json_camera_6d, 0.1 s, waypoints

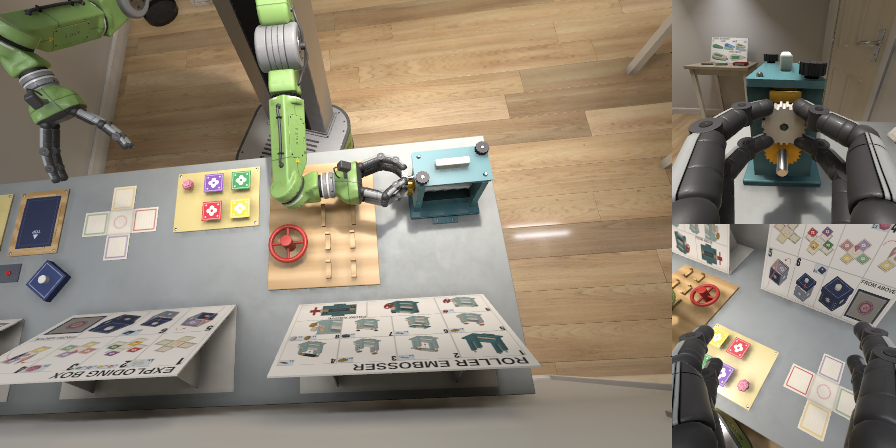R -503 -134 807, 43 85 30, -87 48 -11, 126, tips 18 -74 147, 18 74 147, -18 74 147, -18 -74 147. L 146 -102 873, 99 -9 -8, 6 94 -35, 16, tips 20 15 144, 18 -17 145, -18 -17 145, -18 18 145. Base. Camera 918, -12 -33 -94
{"right": {"position": [-0.503, -0.134, 0.807], "rotation": [0.243, 0.217, -0.945, -0.871, 0.479, -0.114], "gripper": 0.126, "thumb": [0.018, -0.074, 0.147], "index": [0.018, 0.074, 0.147], "middle": [-0.018, 0.074, 0.147], "ring": [-0.018, -0.074, 0.147]}, "left": {"position": [0.146, -0.102, 0.873], "rotation": [-0.107, -0.339, -0.935, 0.055, 0.936, -0.346], "gripper": 0.016, "thumb": [0.020, 0.015, 0.144], "index": [0.018, -0.017, 0.145], "middle": [-0.018, -0.017, 0.145], "ring": [-0.018, 0.018, 0.145]}, "base": [0.000, 0.000, 0.000]}

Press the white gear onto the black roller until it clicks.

{"right": {"position": [-0.503, -0.135, 0.807], "rotation": [0.243, 0.215, -0.946, -0.871, 0.478, -0.115], "gripper": 0.126, "thumb": [0.018, -0.074, 0.147], "index": [0.018, 0.074, 0.147], "middle": [-0.018, 0.074, 0.147], "ring": [-0.018, -0.074, 0.147]}, "left": {"position": [0.151, -0.103, 0.871], "rotation": [-0.107, -0.339, -0.935, 0.055, 0.937, -0.346], "gripper": 0.000, "thumb": [0.017, -0.010, 0.131], "index": [0.022, 0.025, 0.118], "middle": [-0.014, 0.025, 0.117], "ring": [-0.014, -0.026, 0.115]}, "base": [0.000, 0.000, 0.000]}
